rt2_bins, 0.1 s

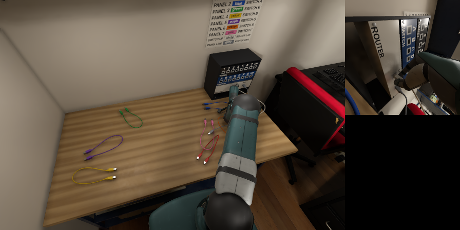R 698 -452 894, 63 -72 -30, 46 3 89, 2, tips 17 33 125, 16 57 126, 7 45 63. Base. Head -15 49. Camera 14 153 1562, 64 -17 -75, -26 -97 0

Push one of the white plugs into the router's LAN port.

0 128 128 128 128 128 128 255 128 128 128 128 128 128 128 128 128 128 128 128 128 128
